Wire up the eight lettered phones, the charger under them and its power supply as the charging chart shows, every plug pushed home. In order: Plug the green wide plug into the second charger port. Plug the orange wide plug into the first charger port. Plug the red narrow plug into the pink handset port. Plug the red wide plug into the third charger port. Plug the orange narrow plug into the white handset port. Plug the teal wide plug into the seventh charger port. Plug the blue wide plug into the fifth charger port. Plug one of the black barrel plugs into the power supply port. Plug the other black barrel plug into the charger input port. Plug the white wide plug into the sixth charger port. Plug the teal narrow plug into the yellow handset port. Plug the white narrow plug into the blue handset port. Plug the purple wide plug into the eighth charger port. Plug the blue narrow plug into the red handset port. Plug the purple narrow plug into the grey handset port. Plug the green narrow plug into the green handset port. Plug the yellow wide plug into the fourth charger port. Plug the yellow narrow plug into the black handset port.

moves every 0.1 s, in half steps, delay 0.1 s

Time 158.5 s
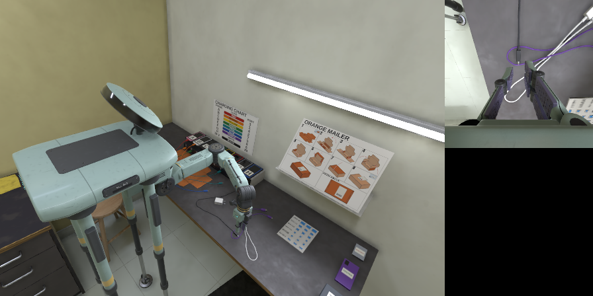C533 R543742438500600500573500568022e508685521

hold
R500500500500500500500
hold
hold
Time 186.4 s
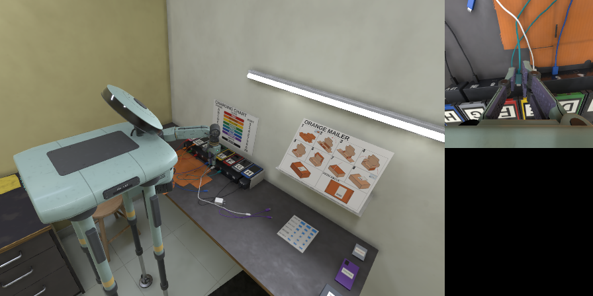C533 R500732565500600500432500574011e412684548

R501512526502490501500
R515510523
R520508520
R515504516
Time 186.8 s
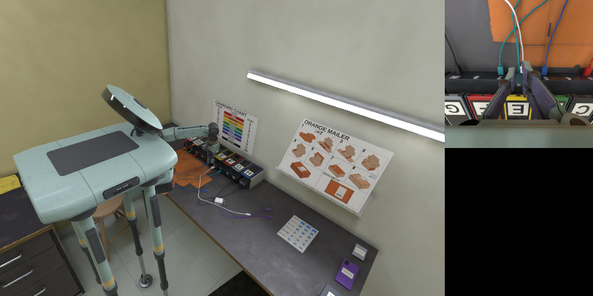C533 R501734571500600500428500569011e415685549

R511502510
hold
R502500501
hold
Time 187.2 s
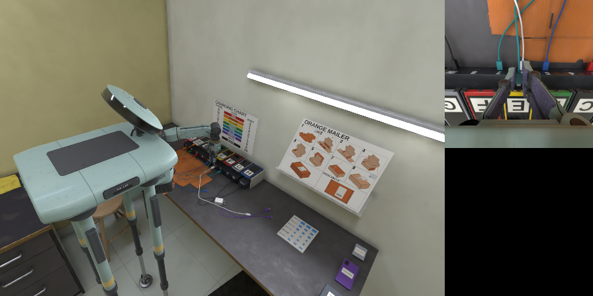C533 R503735573500600500428499569011e417685550

hold
R506500507
R511500510e512492502
R512500513498500499500
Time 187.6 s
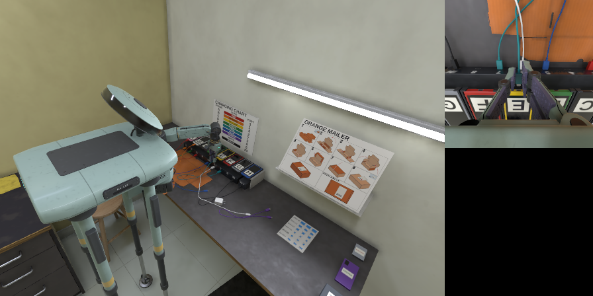C533 R504735574500600500428500569011e418685550

R512498513
R511500510
R509500510
R508500507503500499500
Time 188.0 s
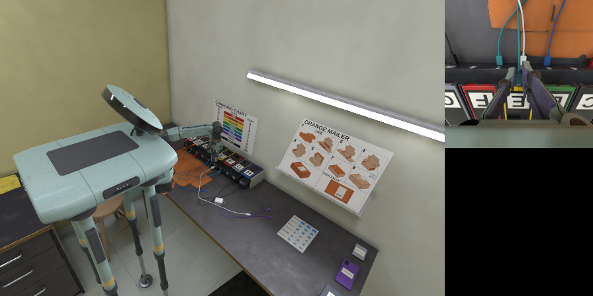C533 R506735576499600499428500569011e421685550

hold
hold
R507500509
R511500510
